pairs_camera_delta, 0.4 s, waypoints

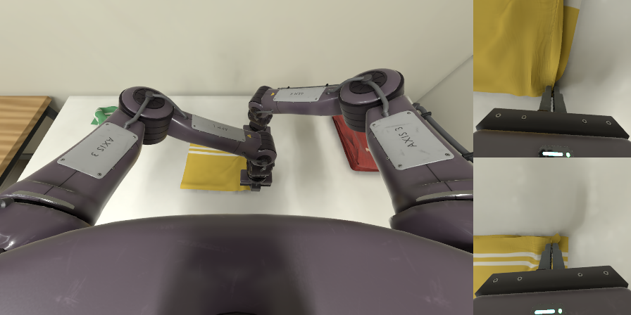R 75 -55 809, -5 46 89, 100 6 3, 3. L 69 119 723, 0 46 89, 100 4 -2, 4. Base. Head 0 62. Camera 1513, 0 -47 -88

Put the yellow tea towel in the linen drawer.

R: position x=+9 y=+0 z=+0 rotation rx=-0.2 ry=+0.2 rz=-0.1 grip=+28 | L: position x=+0 y=+0 z=+0 grip=+3 | base forward=+0 left=+1 turn_left=+0.0 | head pan=+0.0 tilt=-0.2
